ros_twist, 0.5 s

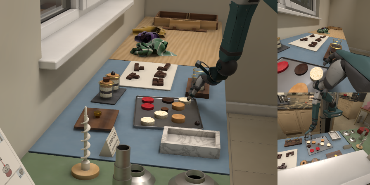R 327 -519 826, 55 -13 -83, -22 -97 0, 40, tips 15 9 125, 15 84 126, 6 44 74. Camera 643 1232 1439, -6 -94 -33, -100 5 4

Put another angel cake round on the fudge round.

twist: {linear: {x: 0.035, y: -0.008, z: -0.036}, angular: {x: 0.00, y: 0.00, z: 0.04}}
gripper: {position: 0.036}
thumb: {thumb_x: 0.000, thumb_y: 0.009, thumb_z: 0.000}
index: {index_x: 0.000, index_y: -0.010, index_z: 0.000}
middle: {middle_x: 0.000, middle_y: 0.000, middle_z: 0.000}
